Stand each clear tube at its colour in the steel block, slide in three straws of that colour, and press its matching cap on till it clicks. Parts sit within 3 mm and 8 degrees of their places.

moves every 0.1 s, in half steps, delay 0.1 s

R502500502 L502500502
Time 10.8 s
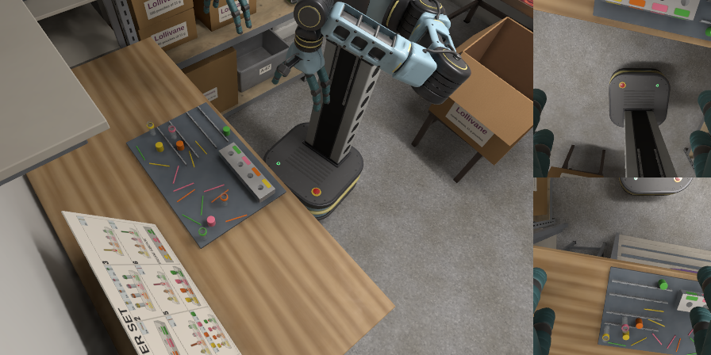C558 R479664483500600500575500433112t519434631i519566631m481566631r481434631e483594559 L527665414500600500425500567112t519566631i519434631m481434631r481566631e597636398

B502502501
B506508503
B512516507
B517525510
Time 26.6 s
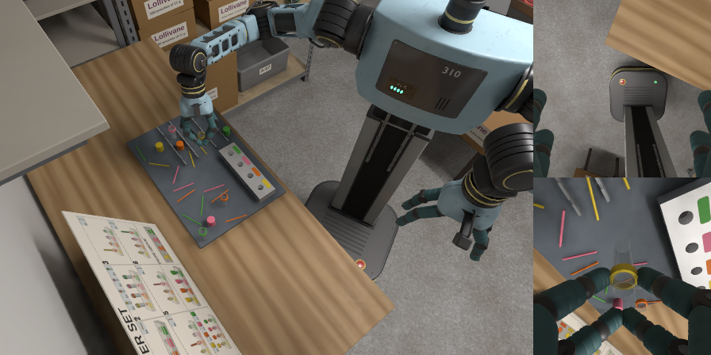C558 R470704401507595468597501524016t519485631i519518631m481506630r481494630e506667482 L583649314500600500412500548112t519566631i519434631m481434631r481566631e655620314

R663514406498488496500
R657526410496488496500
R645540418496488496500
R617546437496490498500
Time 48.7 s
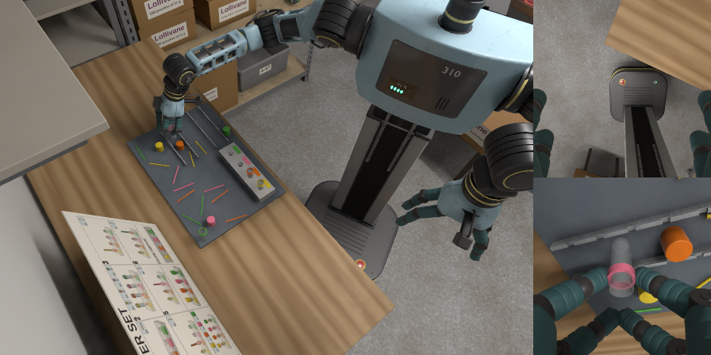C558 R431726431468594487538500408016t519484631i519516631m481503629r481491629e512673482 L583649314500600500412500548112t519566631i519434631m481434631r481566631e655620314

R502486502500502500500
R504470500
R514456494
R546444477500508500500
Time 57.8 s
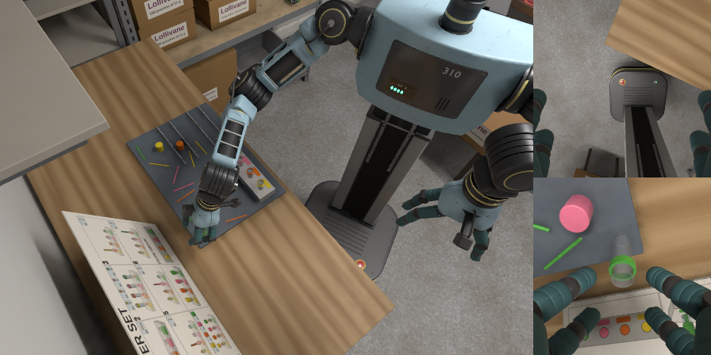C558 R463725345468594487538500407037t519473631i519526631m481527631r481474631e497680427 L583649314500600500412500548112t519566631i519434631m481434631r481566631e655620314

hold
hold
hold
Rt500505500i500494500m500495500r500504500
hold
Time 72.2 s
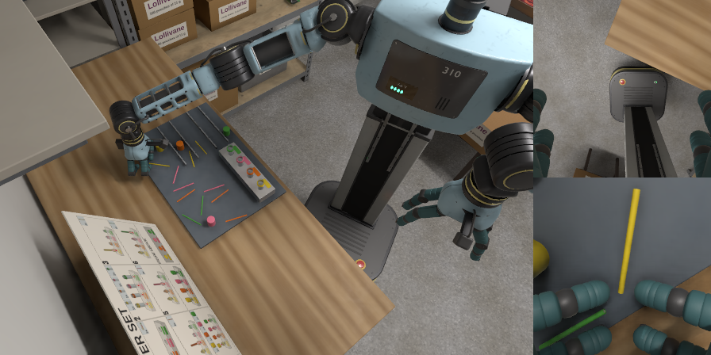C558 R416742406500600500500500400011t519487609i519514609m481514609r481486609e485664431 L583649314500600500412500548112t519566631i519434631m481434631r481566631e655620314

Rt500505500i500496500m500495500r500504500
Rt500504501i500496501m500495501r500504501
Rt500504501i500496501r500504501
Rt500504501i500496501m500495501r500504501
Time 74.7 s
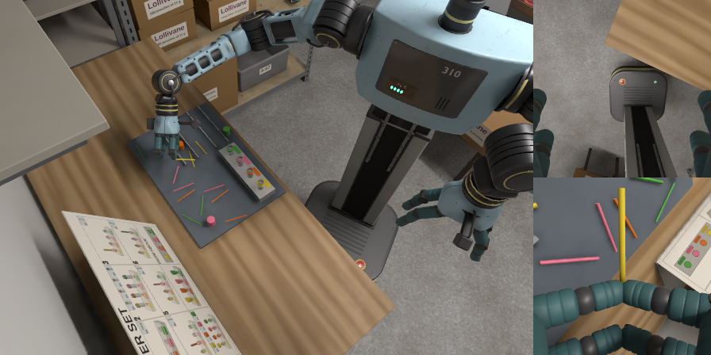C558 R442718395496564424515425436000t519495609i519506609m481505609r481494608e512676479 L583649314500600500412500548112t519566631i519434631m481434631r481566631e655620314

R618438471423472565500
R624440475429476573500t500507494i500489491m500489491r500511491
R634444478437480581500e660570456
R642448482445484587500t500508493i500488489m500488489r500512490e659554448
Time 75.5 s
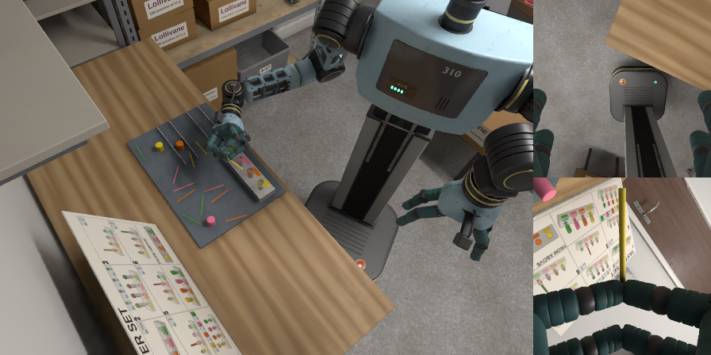C558 R486701385493502400588454493000t519495609i519506609m481505608r481495608e563692469 L583649314500600500412500548112t519566631i519434631m481434631r481566631e655620314

R610500481501498580500i500485487m500485487e584464507
R574508489503498558500t500510491i500485486m500485486r500514487e544468521
R538514496500498534500e516480520
R516516502i500484485m500484485r500515486
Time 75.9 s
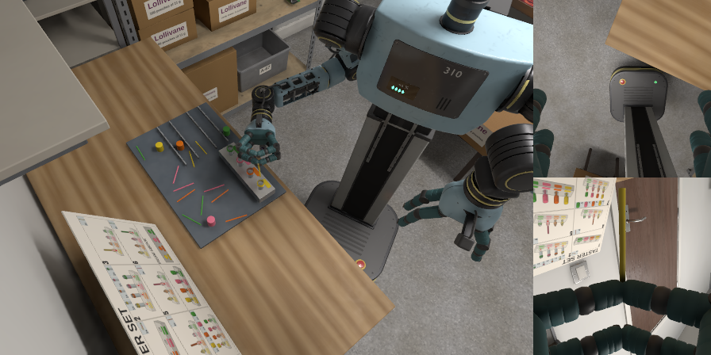C558 R504701382493500400600495493000t519495609i519506609m481505608r481495608e575687471 L583649314500600500412500548112t519566631i519434631m481434631r481566631e655620314

R506514502500498506500
hold
hold
hold
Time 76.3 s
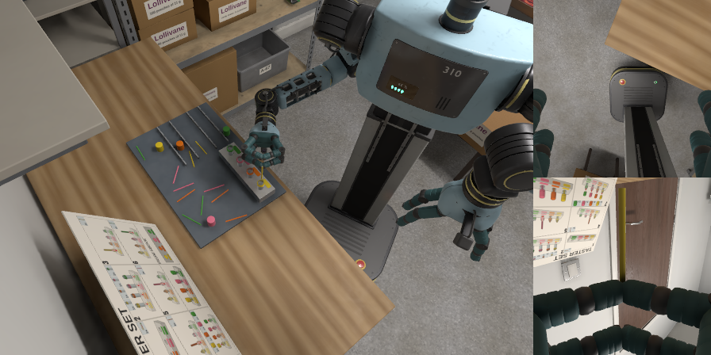C558 R505703382494500400600500494000t519495609i519506609m481504608r481495608e574687471 L583649314500600500412500548112t519566631i519434631m481434631r481566631e655620314

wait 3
R498500502
R498502502
hold
hold
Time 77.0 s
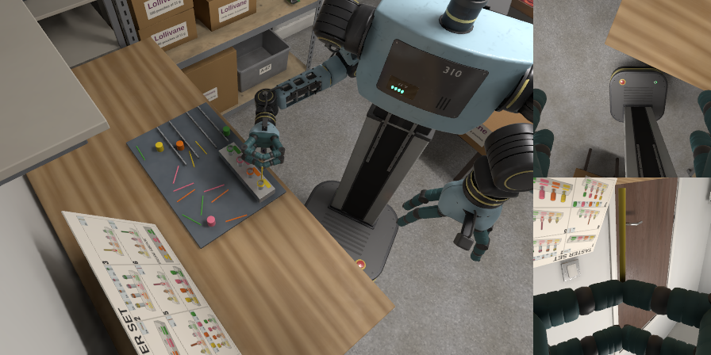C558 R504703382494500400600500494000t519495609i519506609m481504608r481495608e574687471 L583649314500600500412500548112t519566631i519434631m481434631r481566631e655620314

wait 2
R500502502
R500506502
R498508502
R500512502
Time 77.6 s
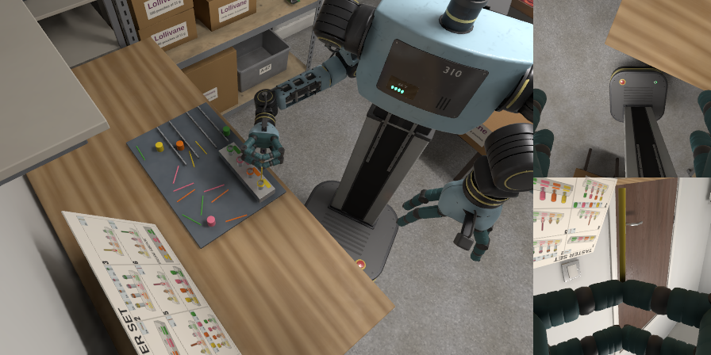C558 R504704382494500400600500494000t519495609i519506609m481504608r481495608e574687471 L583649314500600500412500548112t519566631i519434631m481434631r481566631e655620314

R500512502500500502500
R500514502
R500514500
R502514500
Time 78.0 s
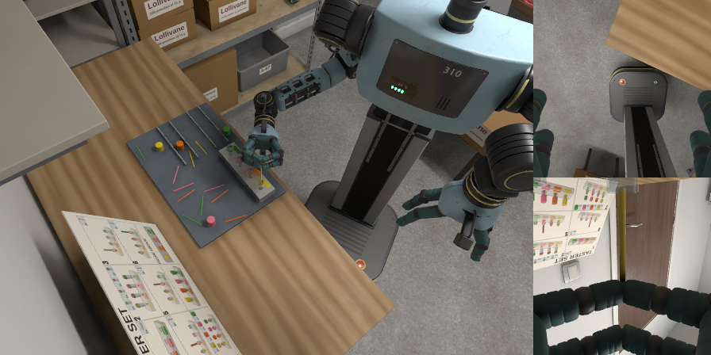C558 R504706382494500400600500494000t519495609i519506609m481504608r481495608e573688470 L583649314500600500412500548112t519566631i519434631m481434631r481566631e655620314

R502514500
R502514502
R500514502
R500514502
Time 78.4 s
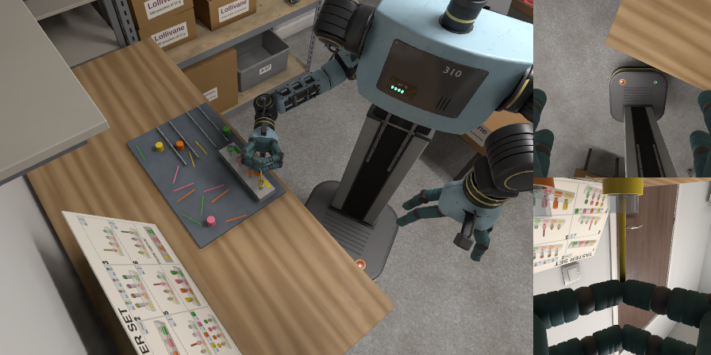C558 R504708381494500400600500494000t519495609i519506609m481504608r481495608e573688470 L583649314500600500412500548112t519566631i519434631m481434631r481566631e655620314

R500514500
R500514500
R502514500
R502514502
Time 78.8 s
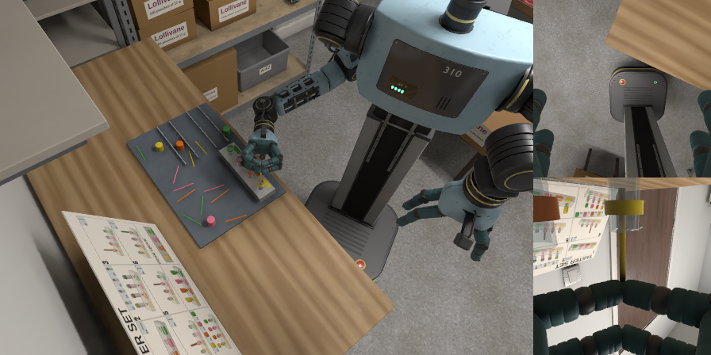C558 R504711381494500400600500494000t519495609i519506609m481504608r481495608e573689469 L583649314500600500412500548112t519566631i519434631m481434631r481566631e655620314

R500514502
R500514502
R500514502
R500514500
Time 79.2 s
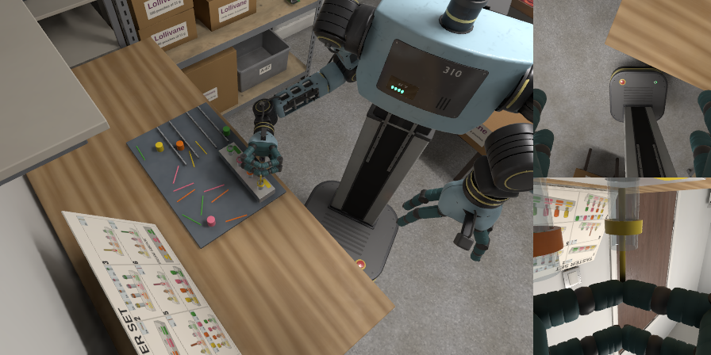C558 R504713381494500400600500494000t519495609i519506609m481504608r481495608e572690468 L583649314500600500412500548112t519566631i519434631m481434631r481566631e655620314

R500512500
hold
R502506502
hold
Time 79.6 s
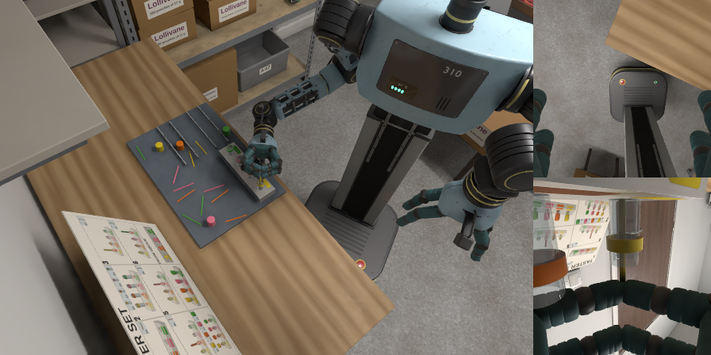C558 R504715381494500400600500494000t519495609i519506609m481504608r481495608e572690468 L583649314500600500412500548112t519566631i519434631m481434631r481566631e655620314

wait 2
Rt500508493i500488489m500488489r500512490
R500498502t500503498i500495497m500496497r500504497
Rt500499500i500501500m500501500r500499500
Rt500496500i500503500m500503500r500497500
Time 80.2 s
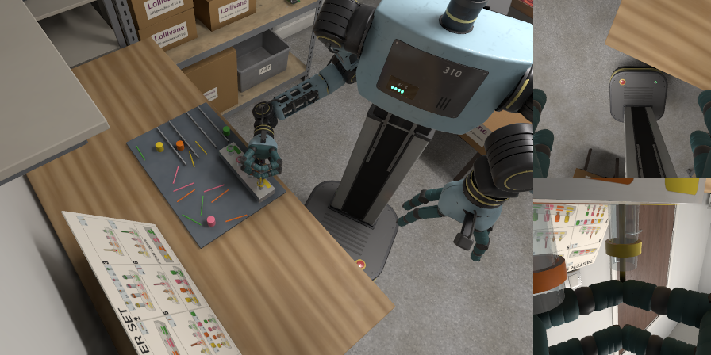C558 R504716381494500400600500494000t519495609i519506609m481505609r481494608e572690468 L583649314500600500412500548112t519566631i519434631m481434631r481566631e655620314

Rt500494500i500506500m500505500r500495500
Rt500490500i500509500m500509500r500492500
hold
hold
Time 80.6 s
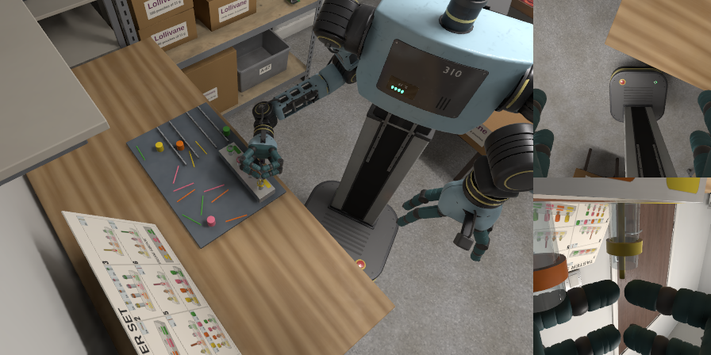C558 R504716381494500400600500494008t519488609i519512609m481511609r481488609e572690468 L583649314500600500412500548112t519566631i519434631m481434631r481566631e655620314

Rr500497500
hold
hold
R502492502
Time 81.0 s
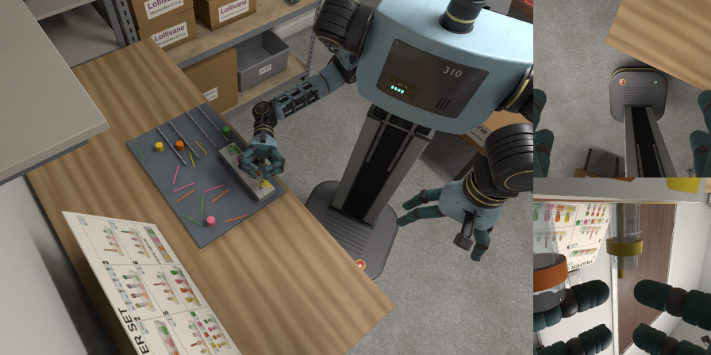C558 R504716381494500400600500494015t519484609i519515609m481515609r481485609e572690468 L583649314500600500412500548112t519566631i519434631m481434631r481566631e655620314

R502484502
R502480502
R500484502
hold
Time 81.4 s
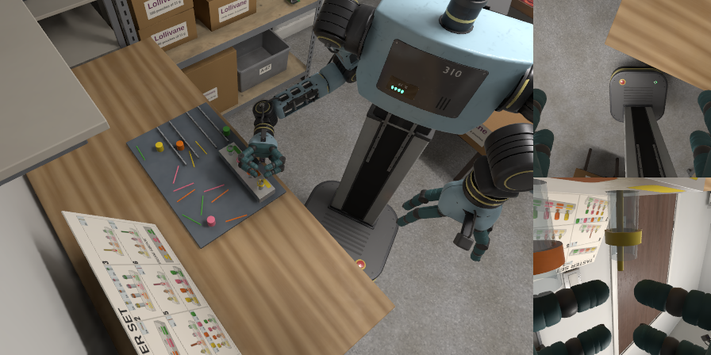C558 R504713381494500400600500494015t519484609i519515609m481515609r481484609e572689469 L583649314500600500412500548112t519566631i519434631m481434631r481566631e655620314

hold
hold
R502490502
R500482502502500500500
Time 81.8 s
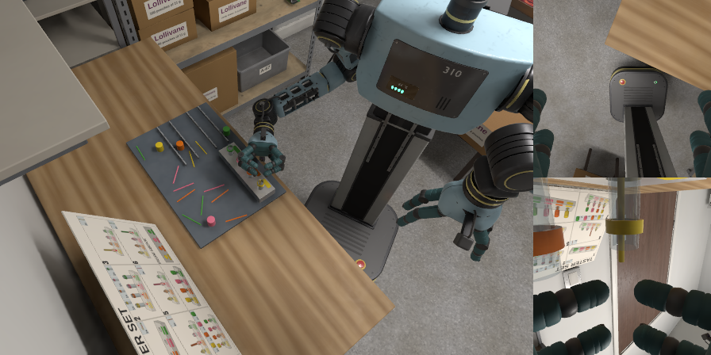C558 R504712381494500400600500494015t519484609i519515609m481515609r481484609e572689469 L583649314500600500412500548112t519566631i519434631m481434631r481566631e655620314

R492476504510500502500
R480476506522500506500
R458480514546498513500e447486555
R438484521566494519500e405480575
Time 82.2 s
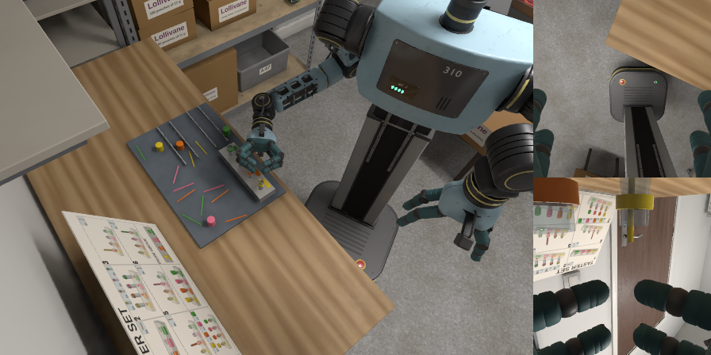C558 R501709382495512401600504495015t519484609i519515609m481515609r481484609e569688474 L583649314500600500412500548112t519566631i519434631m481434631r481566631e655620314

R420490527580490523500e363476578
R410498529586488523500e335472564
R404506533590486523500
R400514535590484523500
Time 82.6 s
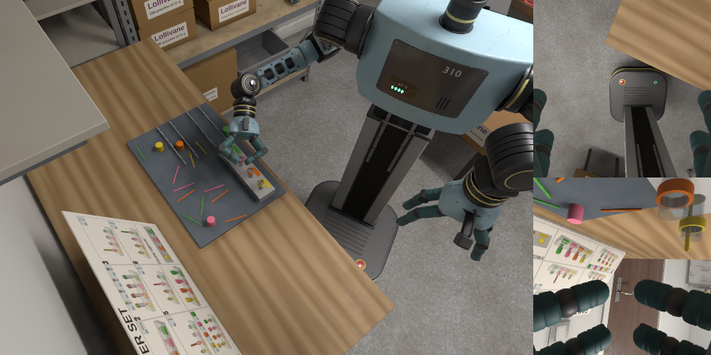C558 R487710387498556417598516508015t519484609i519515609m481515609r481484609e544683485 L583649314500600500412500548112t519566631i519434631m481434631r481566631e655620314

R398522537590482521500
R398530539590478517500
R400542541592476513500
R402554541590474509500
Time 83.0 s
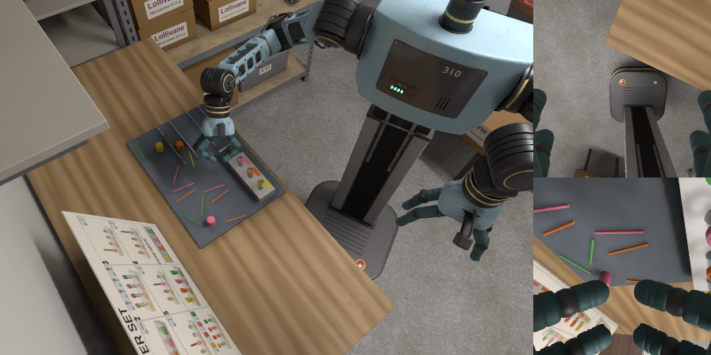C558 R471716393499589455594516530015t519484609i519515609m481515609r481484609e513673482 L583649314500600500412500548112t519566631i519434631m481434631r481566631e655620314

R414562539582476505500
R430564537568480503500
R450562533546486503500
R468556524526492504500
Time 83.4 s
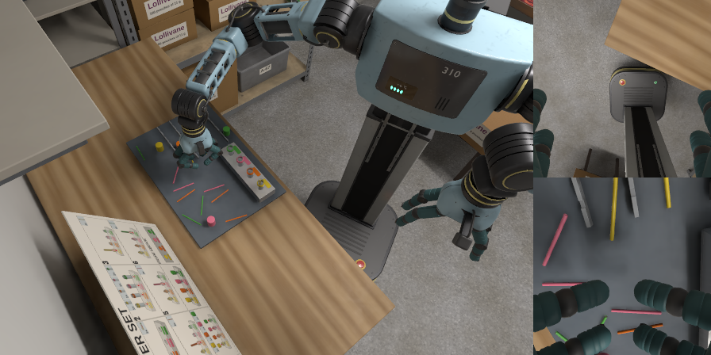C558 R458728400501600495589502545015t519484609i519515609m481515609r481484609e492661470 L582649314500600500412500548112t519566631i519434631m481434631r481566631e655620314

R484546514
R496534506
R502520502
hold
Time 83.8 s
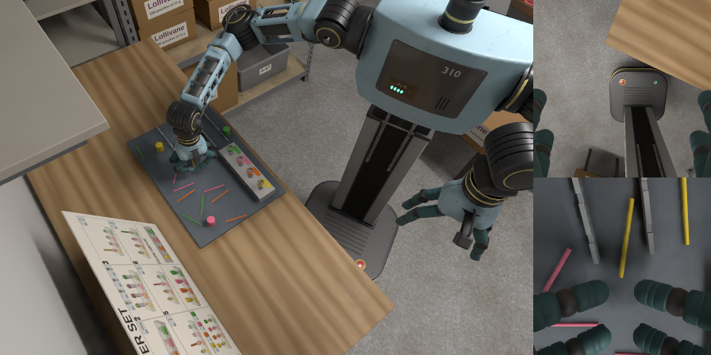C558 R456735402500600500588500547015t519484609i519515609m481515609r481484609e491662467 L583649315500600500412500548112t519566631i519434631m481434631r481566631e655620314

R504502500500500500500
hold
hold
hold
R504510500
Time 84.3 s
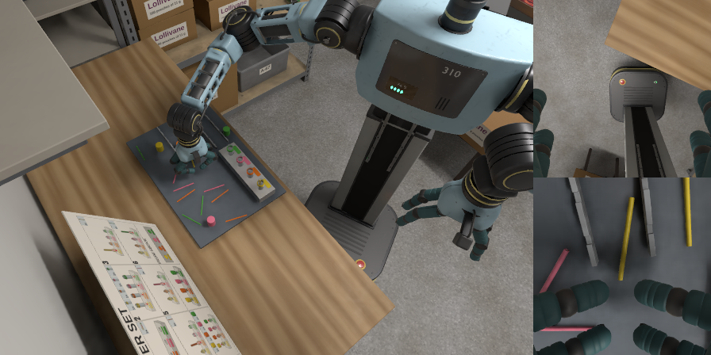C558 R456735402500600500588500547015t519484609i519515609m481515609r481484609e491662467 L583649314500600500412500548112t519566631i519434631m481434631r481566631e655620314

R504522500
R504530500
R502528500
R502522500
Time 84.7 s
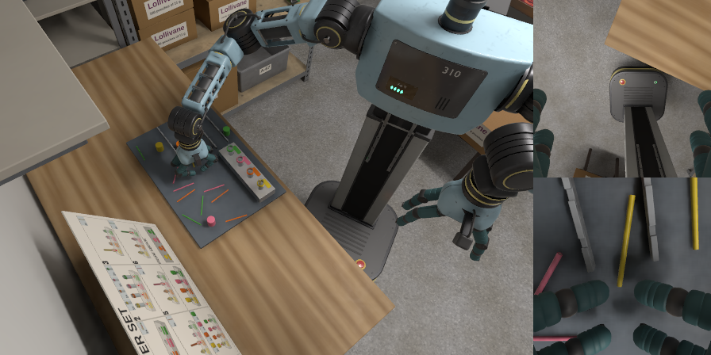C558 R456740401500600500588500547015t519484609i519515609m481515609r481484609e492665466 L583649314500600500412500548112t519566631i519434631m481434631r481566631e655620314

R502514502
hold
hold
hold
